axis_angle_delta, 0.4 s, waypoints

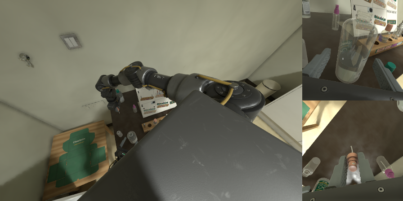R 598 -148 152, 0 0 -100, 56 -83 0, 22. L 347 -74 72, 46 -86 -22, -88 -47 0, 83. Base. Head -44 54. Camera 102 -50 864, 42 -41 -81, -70 -72 0

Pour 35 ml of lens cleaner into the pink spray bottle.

right position: 0.1 0.0 0.0; gripper: 1.3
left position: 1.8 -3.4 -0.8; rotation: -0.64 0.76 -0.12 0.6
base: 0.0 0.0 0.1
head: 0.1 0.0
